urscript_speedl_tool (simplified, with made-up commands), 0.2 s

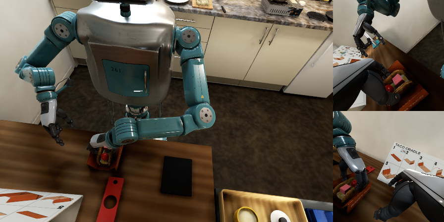R -328 632 375, 38 91 -19, -7 -17 -98, 52, tips 15 1 125, 15 93 125, 6 44 74. L -188 693 340, -1 100 0, 100 1 -10, 48, tips 16 -13 124, 20 -77 125, 4 -77 126. Base. Camera 747, 6 78 63, 100 -8 0

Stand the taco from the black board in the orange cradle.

right: speedl(in_tool([0.000, 0.000, 0.000, 0.00, 0.00, 0.00]), a=5)
right: rq_move(116)
right: set_thumb([0.000, 0.000, 0.000])
right: set_index([0.000, 0.000, 0.000])
right: set_middle([0.000, 0.000, 0.000])
left: speedl(in_tool([-0.003, 0.000, -0.016, 0.00, 0.00, 0.00]), a=5)
left: rq_move(126)
left: set_thumb([0.000, 0.030, 0.000])
left: set_index([0.000, -0.021, 0.000])
left: set_middle([0.000, -0.018, 0.004])
set_base([0.000, 0.000, 0.00])
